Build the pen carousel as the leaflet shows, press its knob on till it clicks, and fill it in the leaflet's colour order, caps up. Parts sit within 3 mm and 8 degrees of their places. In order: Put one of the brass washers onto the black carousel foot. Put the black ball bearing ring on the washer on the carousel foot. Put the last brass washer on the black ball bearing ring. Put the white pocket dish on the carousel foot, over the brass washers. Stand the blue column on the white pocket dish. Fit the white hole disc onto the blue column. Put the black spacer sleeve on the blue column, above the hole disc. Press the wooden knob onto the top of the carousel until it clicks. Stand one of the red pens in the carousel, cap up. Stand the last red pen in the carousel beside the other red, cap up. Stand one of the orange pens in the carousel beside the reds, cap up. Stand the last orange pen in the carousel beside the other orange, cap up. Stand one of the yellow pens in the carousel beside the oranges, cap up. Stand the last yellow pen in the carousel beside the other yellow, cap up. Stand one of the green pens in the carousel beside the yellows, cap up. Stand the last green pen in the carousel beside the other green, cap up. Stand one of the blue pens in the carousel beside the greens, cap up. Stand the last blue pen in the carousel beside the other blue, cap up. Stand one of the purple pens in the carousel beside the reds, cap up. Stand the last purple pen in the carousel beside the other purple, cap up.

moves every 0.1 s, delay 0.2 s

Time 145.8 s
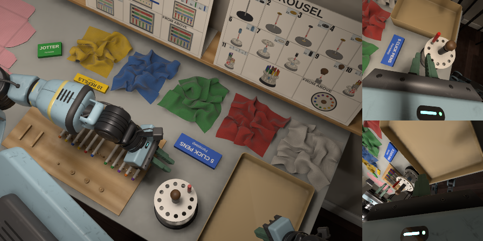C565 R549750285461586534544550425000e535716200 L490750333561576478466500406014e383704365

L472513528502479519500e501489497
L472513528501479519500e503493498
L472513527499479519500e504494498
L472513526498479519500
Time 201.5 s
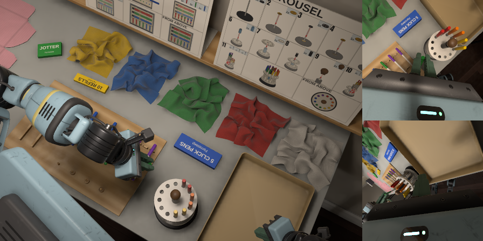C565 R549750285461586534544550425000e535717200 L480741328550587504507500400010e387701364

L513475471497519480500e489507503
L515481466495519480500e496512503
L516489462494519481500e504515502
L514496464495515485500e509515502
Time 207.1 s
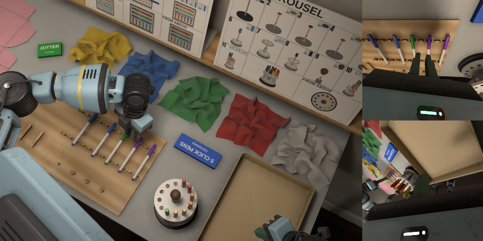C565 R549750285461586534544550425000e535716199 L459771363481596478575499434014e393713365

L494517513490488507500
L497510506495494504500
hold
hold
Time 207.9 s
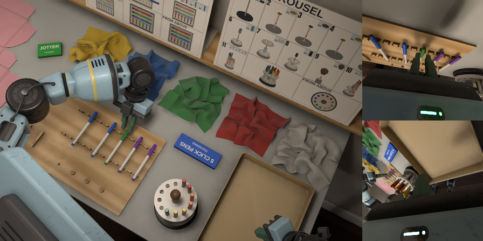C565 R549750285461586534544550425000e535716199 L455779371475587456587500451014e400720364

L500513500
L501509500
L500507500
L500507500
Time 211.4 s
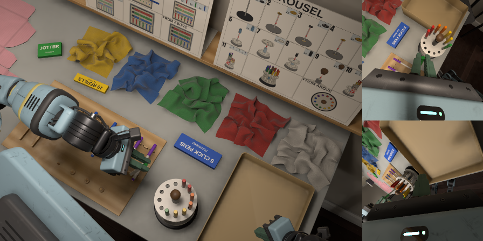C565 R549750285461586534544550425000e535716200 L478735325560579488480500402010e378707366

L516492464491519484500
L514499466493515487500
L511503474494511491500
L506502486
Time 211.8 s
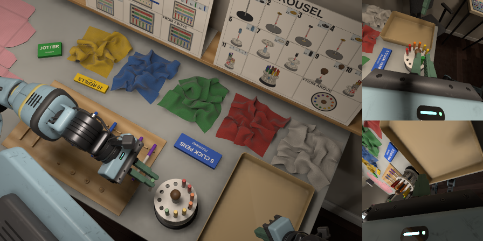C565 R549750285461586534544550425000e535716199 L484728312571559462453500412010e378711367

L502501495499502498500
L500500499500500499500
hold
hold
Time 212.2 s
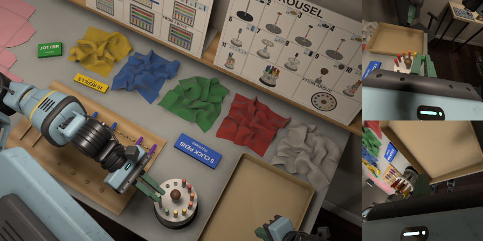C565 R549750285461586534544550425000e535716199 L487728305572550452444500417010e381715367

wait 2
L500502500
L500504500
L500507500
L500511500
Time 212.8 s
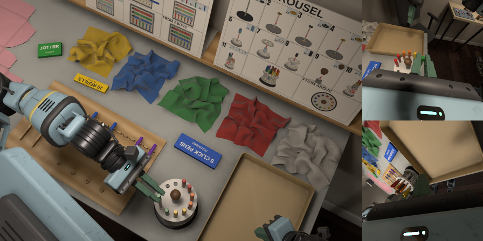C565 R549750285461586534544550425000e535716199 L487729305572550452444500417010e381716367

L500521499
L500530499e498511500
L500533500499500500500e499511499
L500530500
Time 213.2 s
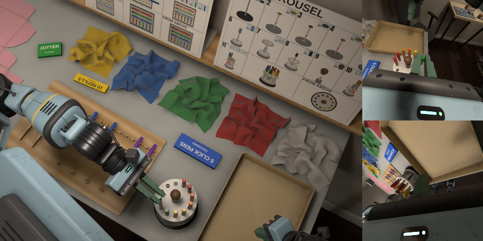C565 R549750285461586534544550425000e535716199 L487734305572550452444500417010e381718367

L500522500
L500513500
L500506500
hold
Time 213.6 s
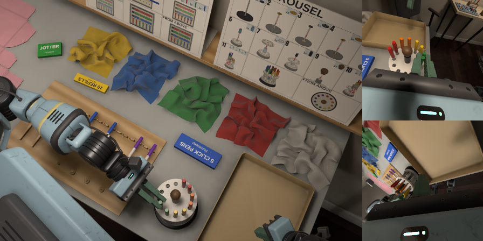C565 R549750285461586534544550425000e535716199 L487747305572550452444500417010e380723367

hold
L500502500
L500504500500500500510
L500503500500500500504
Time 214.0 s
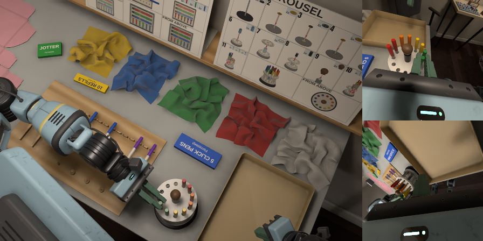C565 R549750285461586534544550425000e535716199 L487748305572550452444500417010e380724367

hold
hold
hold
hold
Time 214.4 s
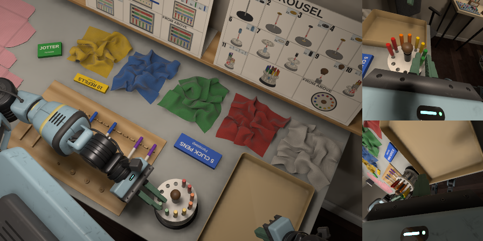C565 R549750285461586534544550425000e535716199 L487749305572550452444500417014e380724367

L499493501
L497486503501499501500
L492489511503495505500
L488497519505489509500
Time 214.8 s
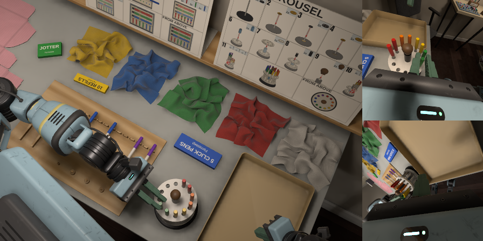C565 R549750285461586534544550425000e535716199 L487747305572550452445500417014e380724367

L486505526507484513500e491483500
L484512530508481516500e494484500
L483515532507480518500e499487499
L483516532506480518500e502490499
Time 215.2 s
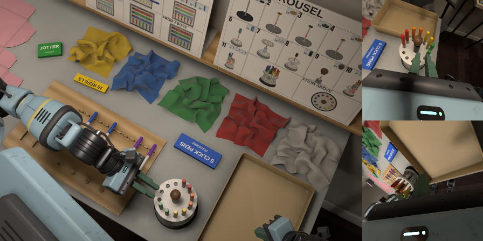C565 R549750285461586534544550425000e535716199 L482747314570564469460499408014e376718367

L483515531505480518500e505489499
L483515531503480519500
L483516531501480520500
L483516531500480520500
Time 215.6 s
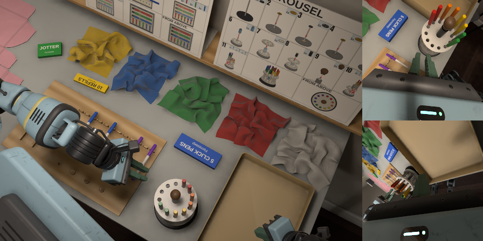C565 R549750285461586534544550425000e535716199 L474754327555583494490499401014e376713367

L482515530499480520500
L482514530498480519500
L482515530496480519500
L483516530494481518500
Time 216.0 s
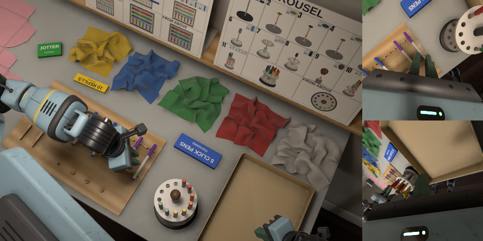C565 R549750285461586534544550425000e535716199 L466760341529596505520499402014e379712367

L483515530493480518500e506500500
L482515529492480517500e506501500
L483514529491480516500e505505500
L483514529490481516500e508507500
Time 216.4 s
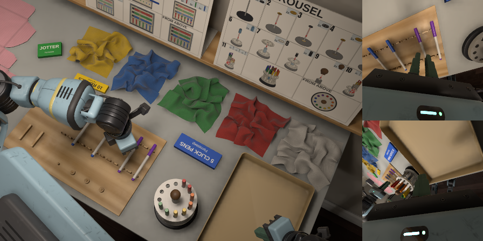C565 R549750285461586534544550425000e535716199 L458767354501600499549499413014e382712367

L483514529488481515500e509508500
L482516529487480514500e509511500
L484514528487481512500e509510499
L485513526488483510500
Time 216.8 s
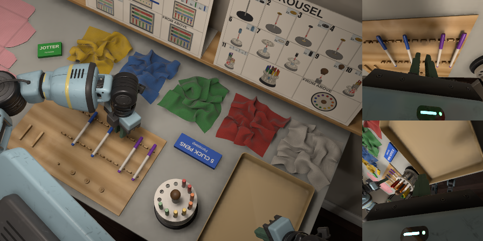C565 R549751285461586534544550425000e535717200 L450774366481596479572499431014e385715367

L488511519490487508500
L493507512493491505500
L497502506
hold
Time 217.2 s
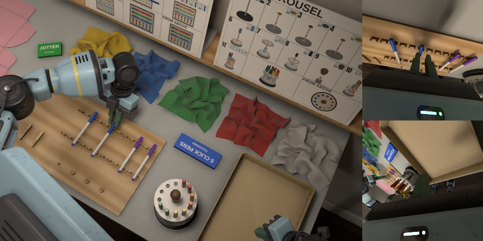C565 R549750285461586534544550425000e535716199 L445778376476587458586500449014e389719366

hold
hold
hold
L500508501
L500514501
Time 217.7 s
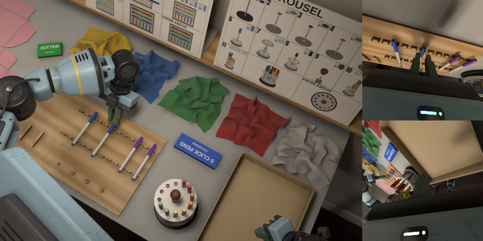C565 R549750285461586534544550425000e535716199 L444779377476587456587500451014e390720366

L500514501
L500510500
L500507499
L500506500
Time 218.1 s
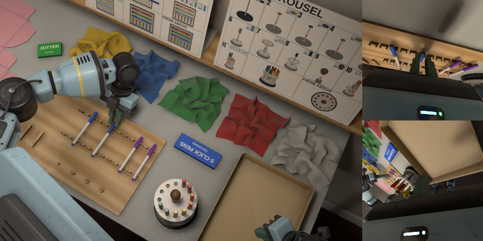C565 R549750285461586534544550425000e535716199 L444783377476587457587500451014e391722366

L500504500
hold
hold
L500500500500500500486
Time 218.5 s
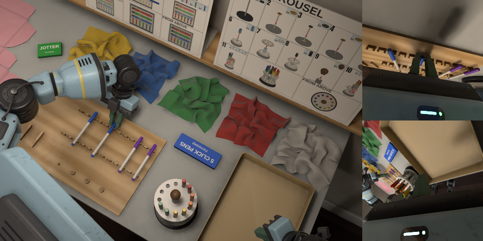C565 R549750285461586534544550425000e535716199 L444785377476587457587500451014e391724366

hold
hold
hold
hold
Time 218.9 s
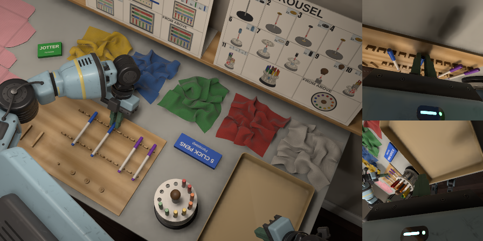C565 R549750285461586534544550425000e535716199 L444786377476587457587500451010e391724366

hold
L500493500
L501486499501501500500
L505480493505507497500
L509477485509513494500e491483502
L512475480512517491500e489481502
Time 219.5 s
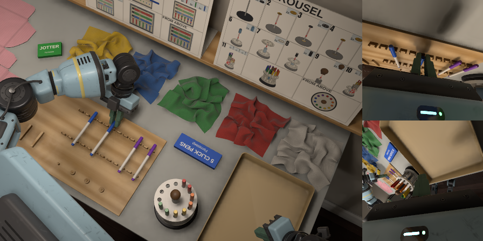C565 R549750285461586534544550425000e535716199 L444782377476588458586500450010e390722366

L514475477513519488500e487481501
L515476476512520487500e489484500
L516475476512520486500e490487500
L515477476511520485500
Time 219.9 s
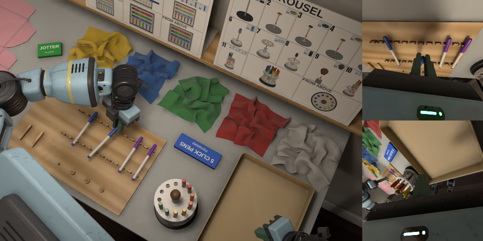C565 R549750285461586534544550425000e535717200 L450771368481597482570500429010e386715367

L515476476509521485500
L516475476508521484500
L516476475506520483500
L515476475505520482500
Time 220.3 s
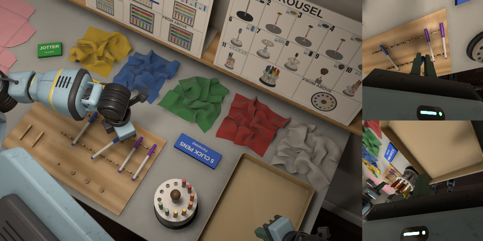C565 R549750285461586534544550425000e535716200 L457761357501600501545500410010e381710366

L515476475504521482500
L516476475503521482500e489495499
L516476475501521482500
L516476475499520482500
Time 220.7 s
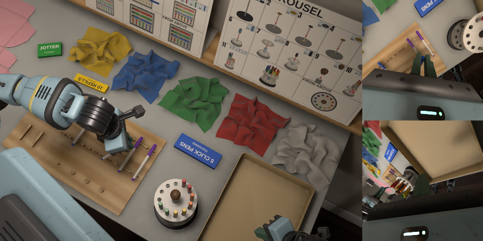C565 R549750285461586534544550425000e535716200 L464750346528596505515500401010e377709366

L515476474498520482500
L516476474497521482500
L515476474495521482500
L515475474494521482500
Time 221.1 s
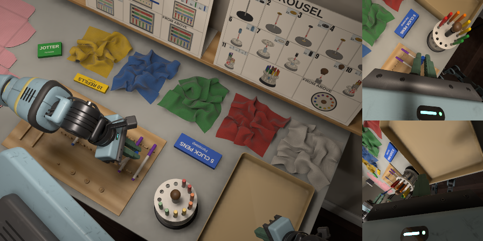C565 R549750285461586534544550425000e535717199 L471739335553585492484500401010e372708366

L516477473493520482500
L518483469491520483500e507509501
L520490465490520485500e513512502
L519498467491516488500e519513501
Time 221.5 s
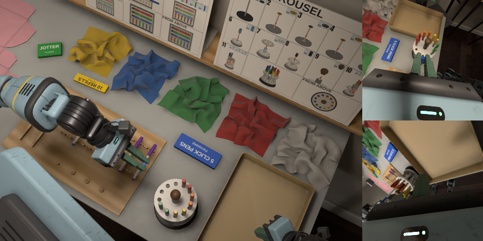C565 R549750285461586534544550425000e535716199 L478729324567566467455500411010e371712367

L515503474494511491500
L508503485497506495500
hold
hold
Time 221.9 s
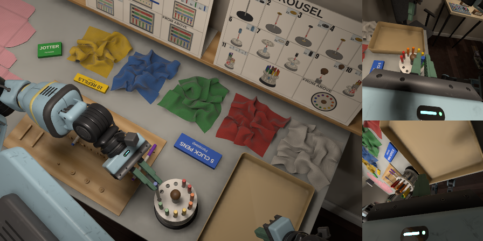C565 R549750285461586534544550425000e535716199 L485728311567551446437500422010e378717367

hold
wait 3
L500502500501500501500
L500504499502500502500
L500507499
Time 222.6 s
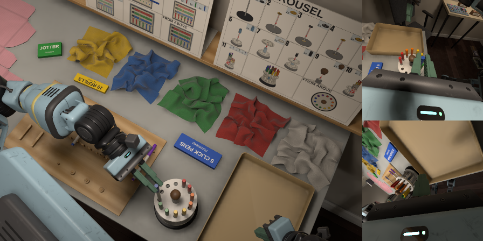C565 R549750285461586534544550425000e535716199 L485728311567550445437500423010e379718367

L500511499500501501500
L500521500
L501530500
L500533500
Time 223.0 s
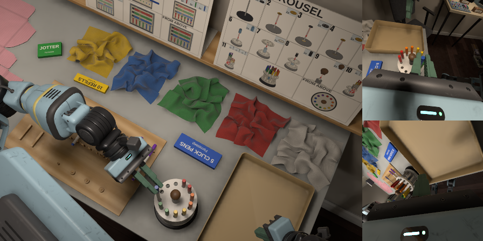C565 R549750285461586534544550425000e535716199 L485732310566553446436500423010e379718367

L500530499
L500522499
L500513500e499502500
L500506500
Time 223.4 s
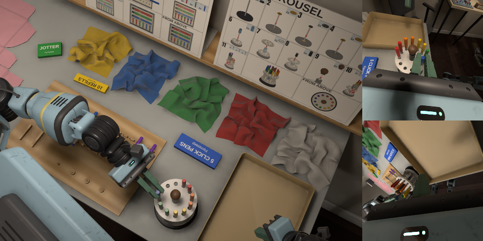C565 R549750285461586534544550425000e535716199 L486745310565553446436500423010e378725367

hold
hold
hold
L500502500
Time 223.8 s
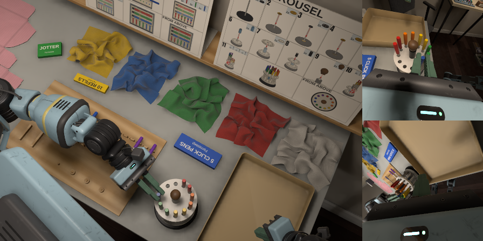C565 R549750285461586534544550425000e535716199 L486748310565553446436500423010e378725367

L500504500500500500510
L500503500500500500504
hold
hold
hold
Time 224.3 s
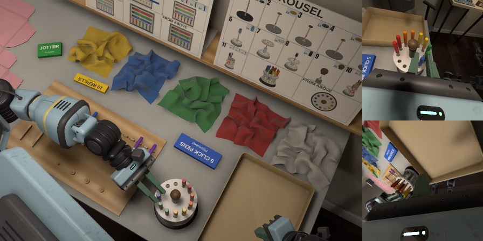C565 R549750285461586534544550425000e535716199 L486749310565553446436500423014e378726367

hold
L498493502
L496486504500499500500
L491488511503494504500
L486495520506489508500
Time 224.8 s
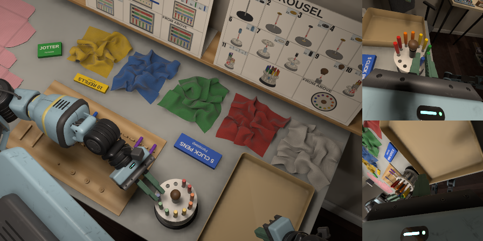C565 R549750285461586534544550425000e535716199 L485747311565553446436500423014e378725367

L481504527508484512500
L478510532509480515500
L477513533509479516500e485484499
L477513533507479517500
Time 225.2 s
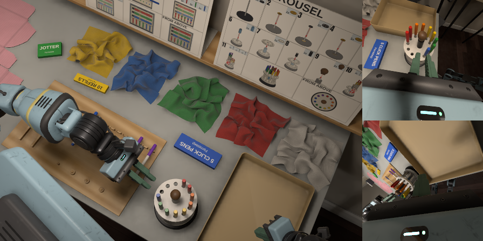C565 R549750285461586534544550425000e535716199 L478747320566566463452499412014e372720367

L477513533506480517500
L476514533505480518500
L476514533503479518500
L476513533501479519500
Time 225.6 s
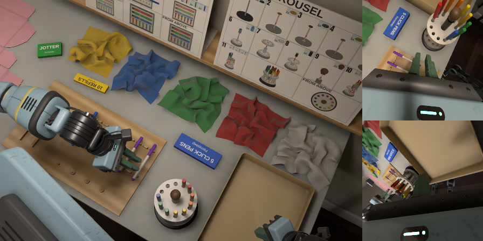C565 R549750285461586534544550425000e535716199 L468752334554583489481500402014e367715366

L476513532500480519500
L476513532499480519500e504495501
L476513532497479518500e505495500
L477513531496479518500
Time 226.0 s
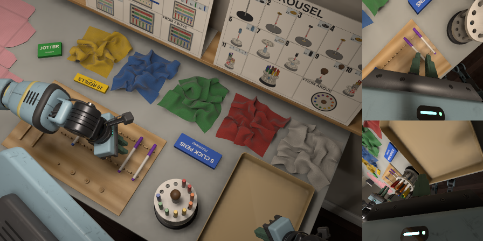C565 R549750285461586534544550425000e535716199 L457758348530595503512500401014e367714366

L476513531495480518500
L476513531494480517500
L476512531492480516500
L476513531491480516500
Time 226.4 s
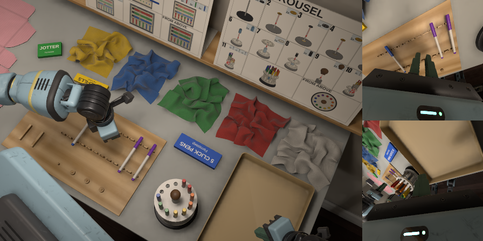C565 R549750285461586534544550425000e535716199 L446764362503600501542500409014e368713366

L476513531490479515500
L477513531489479514500e509503501
L478515530487480513500
L480517527487481511500
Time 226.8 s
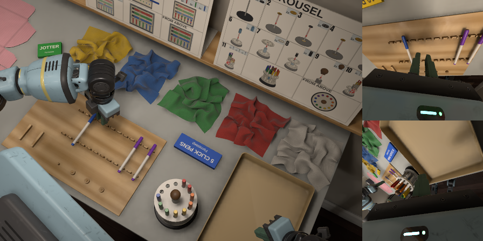C565 R549750285461586534544550425000e535716199 L436769375482597483568500427014e371715367

L485519519489483509500
L490519512491487507500
L495512506495493504500
hold
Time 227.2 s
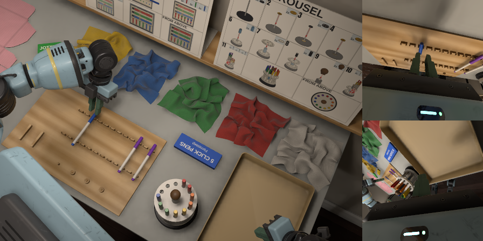C565 R549750285461586534544550425000e535716199 L428777385476588460585500448014e376719367

hold
hold
hold
L501507501
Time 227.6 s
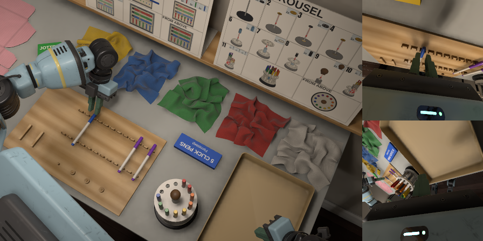C565 R549750285461586534544550425000e535716199 L427779386476586456587500451014e379721367

L501513501
L500513500500501500500
L500510500
L501508500
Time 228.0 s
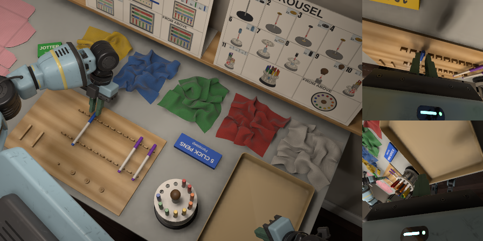C565 R549750285461586534544550425000e535716199 L427782387475587456587500451014e379722367

L501506500
L500504500
hold
hold
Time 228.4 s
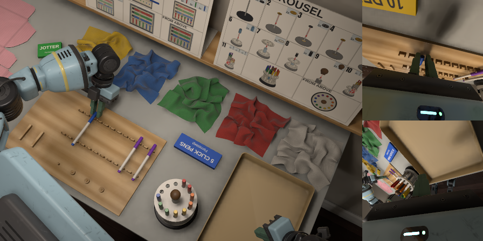C565 R549750285461586534544550425000e535716199 L428785387475587457587500451014e380723367

L500500500500500500486
hold
hold
hold
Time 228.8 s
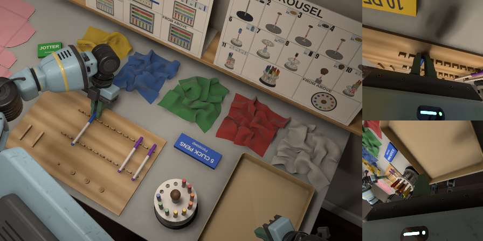C565 R549750285461586534544550425000e535716199 L427786387475587457587500450010e380723367

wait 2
L500493500
L501486499501501499500
L506481493504506497500e494487501
L511479487507513495500
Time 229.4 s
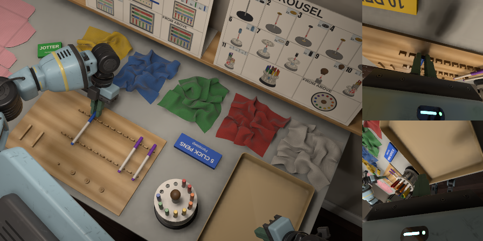C565 R549750285461586534544550425000e535716199 L428784387475587457587500450010e380723367

L515479482510518493500
L518479479511520490500
L518479478511521489500
L518480478510522488500
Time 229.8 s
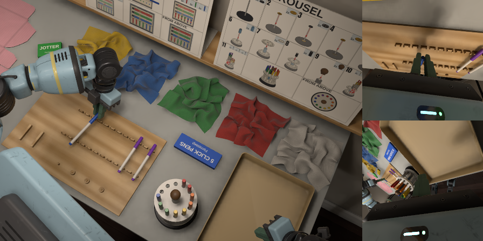C565 R549750285461586534544550425000e535716199 L433775380476593473574500433010e376718367

L519480478508522487500
L520480478507522486500
L520480478506521486500
L519480477505521486500e493493500
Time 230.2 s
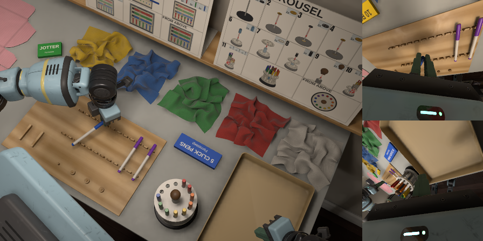C565 R549750285461586534544550425000e535716200 L441766371489599494549500413010e372714367

L519480477504522485500e493491498
L520479477503522485500e493494499
L520480477501522485500
L519480477499522484500
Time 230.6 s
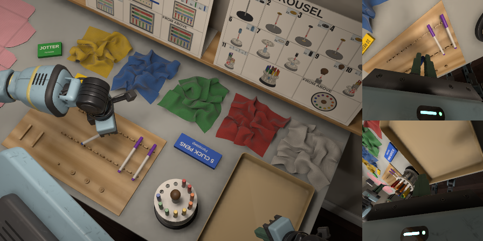C565 R549750285461586534544550425000e535716199 L450757361510599502518501402010e369711366

L519480477498521484500
L519480476497521485500
L520480476496522485500
L520480476495522485500
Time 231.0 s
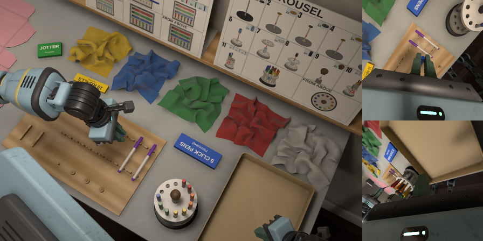C565 R549750285461586534544550425000e535716200 L458748351533594495486500401010e366711366

L519479476494522485500
L519479476493522485500e506501502
L519480476491521486500e509501501
L519480476490521487500
